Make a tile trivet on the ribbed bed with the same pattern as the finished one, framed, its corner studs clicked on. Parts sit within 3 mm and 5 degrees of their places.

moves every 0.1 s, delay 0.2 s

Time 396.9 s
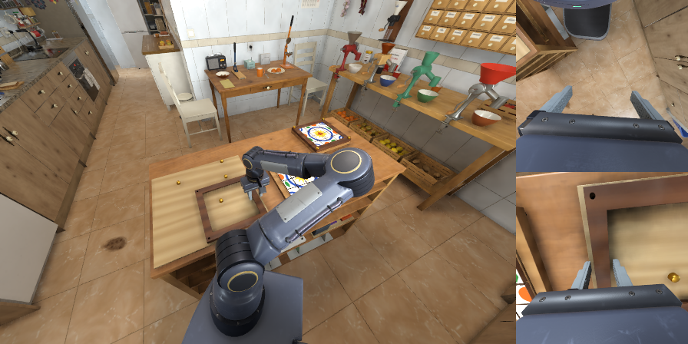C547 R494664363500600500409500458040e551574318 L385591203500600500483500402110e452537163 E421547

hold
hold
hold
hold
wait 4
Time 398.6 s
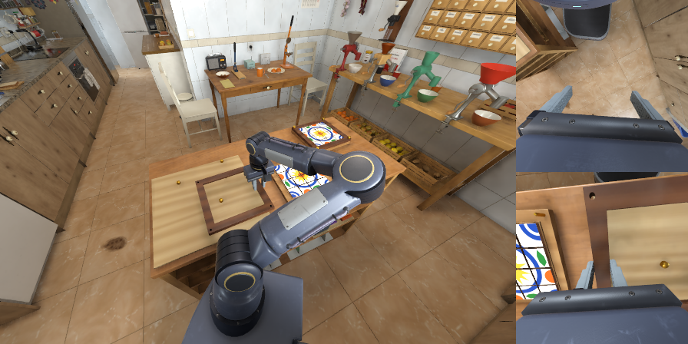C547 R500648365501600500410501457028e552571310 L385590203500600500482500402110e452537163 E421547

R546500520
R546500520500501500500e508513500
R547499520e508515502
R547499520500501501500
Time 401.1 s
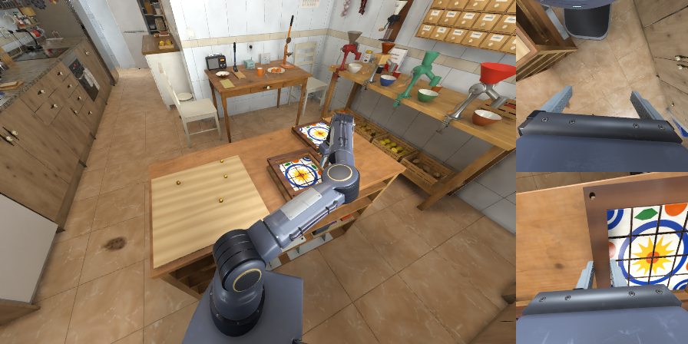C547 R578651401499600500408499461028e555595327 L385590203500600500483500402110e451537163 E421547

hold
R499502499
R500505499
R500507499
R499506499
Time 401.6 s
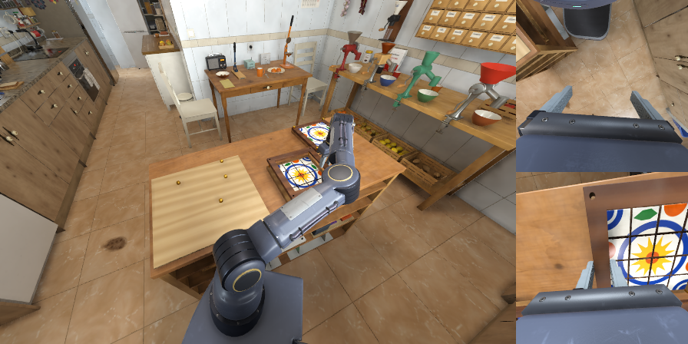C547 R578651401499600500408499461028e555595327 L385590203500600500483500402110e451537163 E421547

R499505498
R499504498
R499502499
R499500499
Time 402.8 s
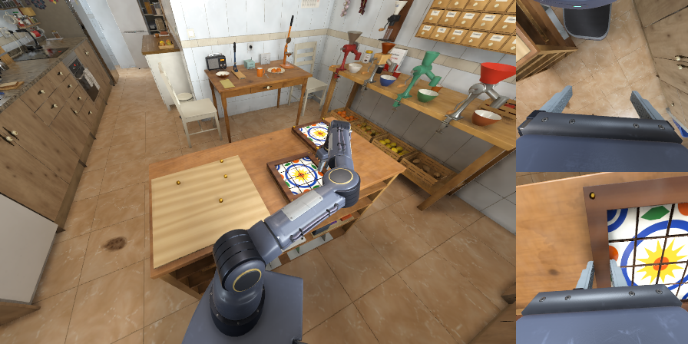C547 R578659401500600500408500461028e557599326 L385590203500600500483500402110e451537163 E421547

hold
hold
hold
hold
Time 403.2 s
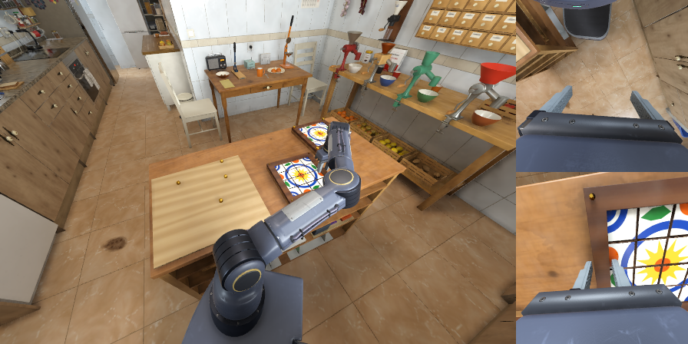C547 R578660401500600500407500462035e557599326 L385590203500600500483500402110e451537163 E421547

hold
R497483499
R491468499500500500492
R471469498e499482493
R451482497e501484489
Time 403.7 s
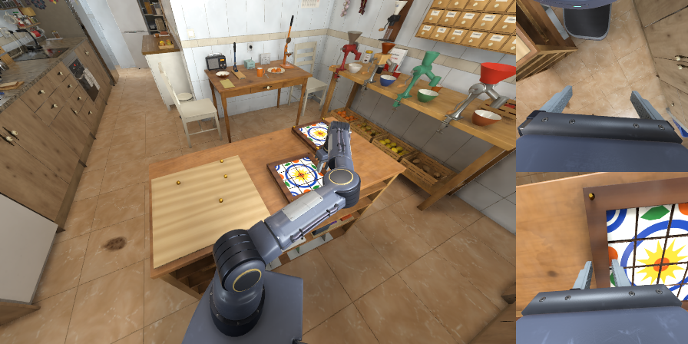C547 R577658401499600500408499462035e557598326 L385590203500600500483500402110e451537163 E421547

R441492496e500485490
R437497496e498487494
R438499496e496489499
R438499496e494490504
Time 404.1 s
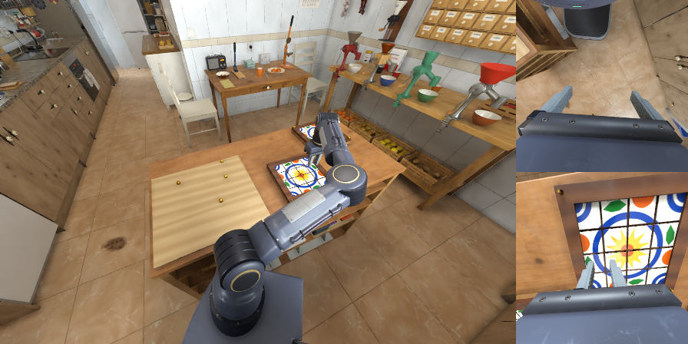C547 R560649400500600500408500462027e556590322 L385590203500600500483500402110e451537163 E421547

R438499496e492491508
R437499496500501500500e489491512
R438499497
R439499497
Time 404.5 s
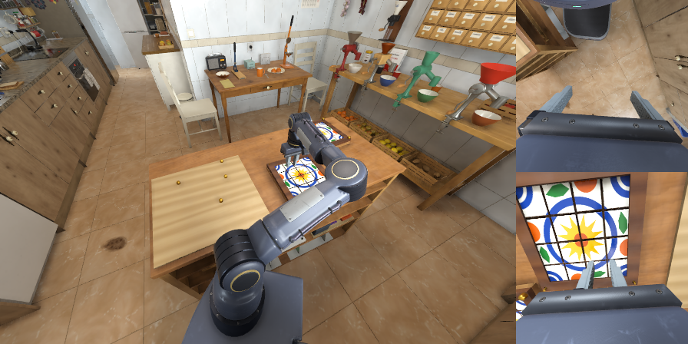C547 R533649398500600500407500462027e554586323 L385590203500600500482500402110e451537163 E421547

R439499496
R440499496e481497522
R438499496e478498525
R439500497e475498526
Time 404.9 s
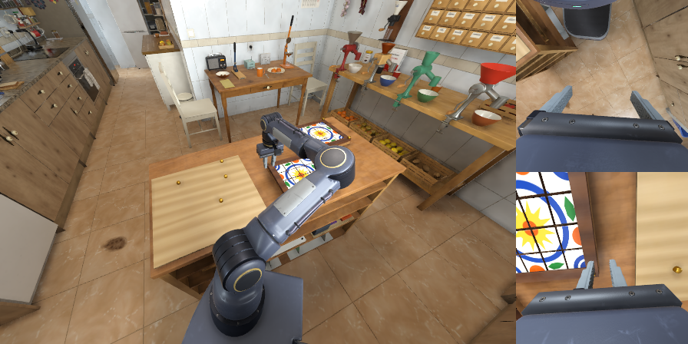C547 R507649397500600500407500463027e547582330 L385590203500600500483500402110e452537163 E421547

R438499496e471498527
R438500496e469501527
R441505497500501500500e467504527
R445511497e467507526
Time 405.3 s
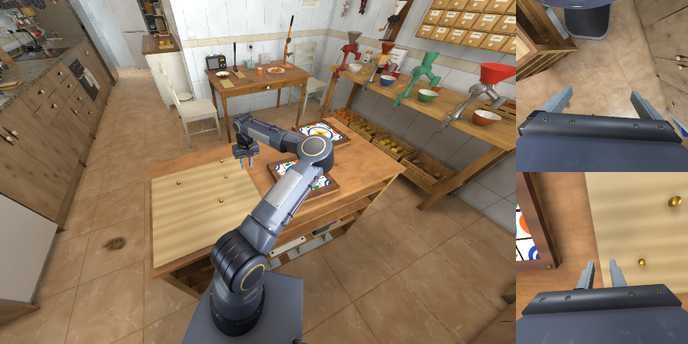C547 R480649395500600499407500463027e536581341 L385590203500600500483500402110e452537163 E421547

R460517497e476511520
R477519497e488513513
R492513498
hold
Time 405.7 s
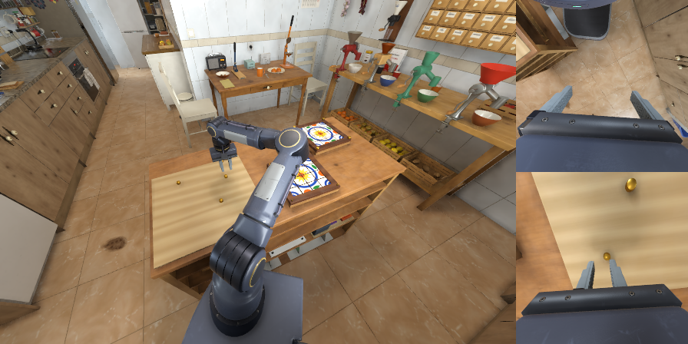C547 R458653393501600499407500464027e522583352 L385590203500600500483500402110e452537163 E421547

hold
hold
hold
hold
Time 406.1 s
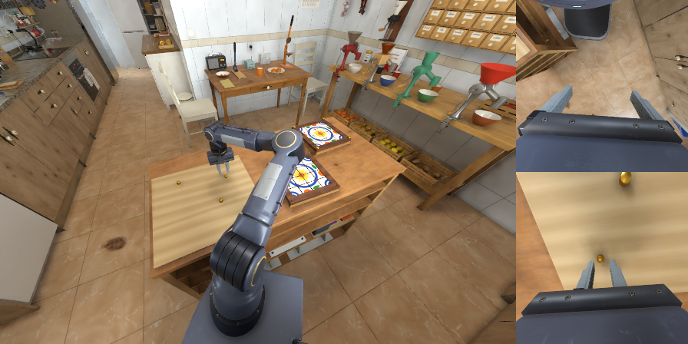C547 R455657393500600499407500464027e521586354 L385590203500600500483500402110e452537163 E421547

R502499499
R503499499
hold
hold
hold
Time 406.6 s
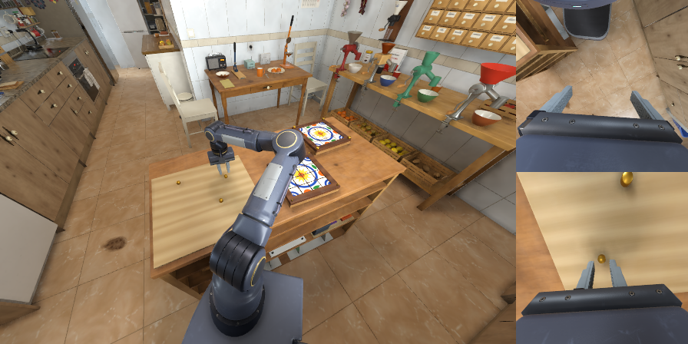C547 R456657393500600499407500464027e522586353 L385590203500600500483500402110e452537163 E421547

R500509500
R501519500501500501500
R501520500
R501514499
R500507499
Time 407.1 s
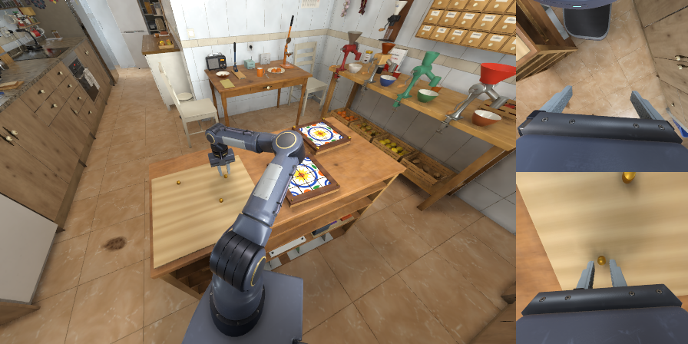C547 R456661393500600500407500464027e522588354 L385590203500600500483500402110e452537163 E421547

hold
hold
R501499499500500500472
hold
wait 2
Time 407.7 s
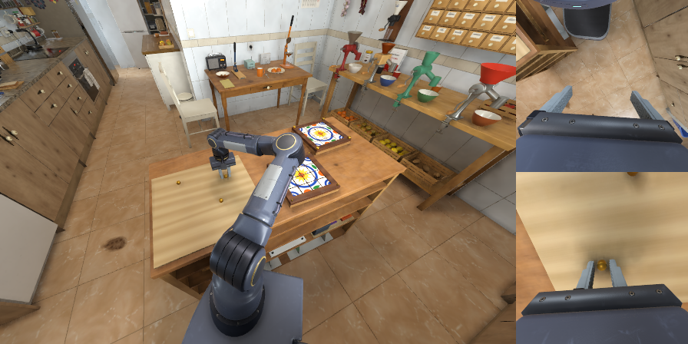C547 R456665394500600500407500464027e522590355 L385590203500600500483500402110e452537163 E421547

hold
hold
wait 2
R501484499
R505470500
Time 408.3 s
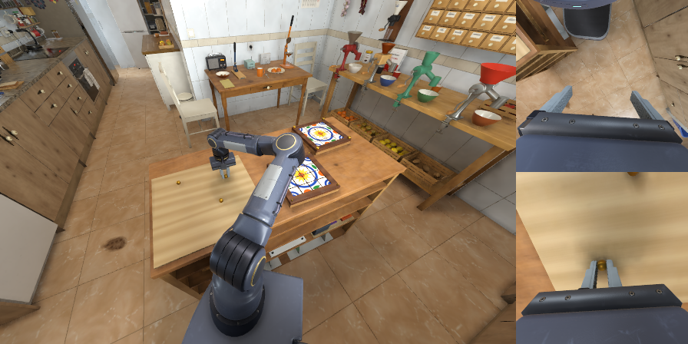C547 R456665394500600500407500464016e522590355 L385590203500600500483500402110e452537163 E421547

R517463503
R529468506
R540479509500499500500e520493484
R547491511e523500485
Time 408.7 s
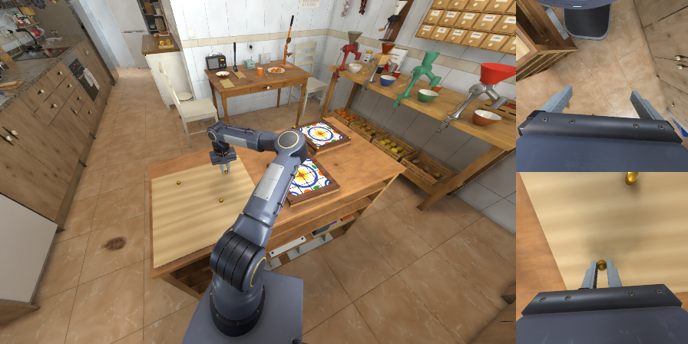C547 R459656394500600500407500464016e524584352 L385590203500600500483500402110e452537163 E421547

R550498512e523503485
R550499512500499500500e521504486
R550499512
R551499512
